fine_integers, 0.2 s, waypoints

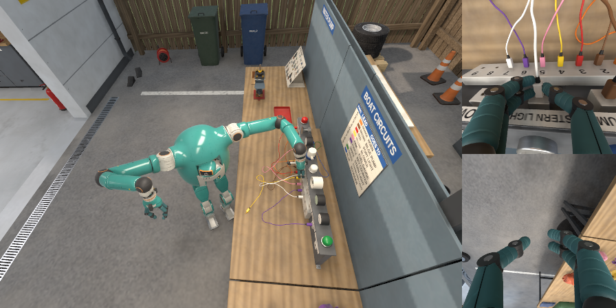R 341 -369 1155, 21 -9 -97, 33 94 -2, 28, tips 0 -23 145, 12 22 147, -12 22 147. L 427 516 978, 20 11 -97, -77 63 -9, 8, tips 0 12 144, 12 -14 146, -12 -12 146. Base. Camera 933 -178 2197, -57 24 -78, 46 88 -7
34098,-36920,115511,4881,28784,-805,2780,0,-2281,14526,1152,2172,14668,-1151,2247,14707,42665,51611,97825,-12509,26254,201,809,0,1208,14413,1151,-1377,14555,-1152,-1246,14579,0,0,0

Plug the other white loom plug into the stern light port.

34097,-36928,115501,4880,28789,-801,2783,0,-2196,14551,1151,2161,14674,-1152,2257,14702,42755,51791,97821,-12517,26246,193,0,0,-835,13368,1152,194,13927,-1152,351,13929,-15,-19,-1
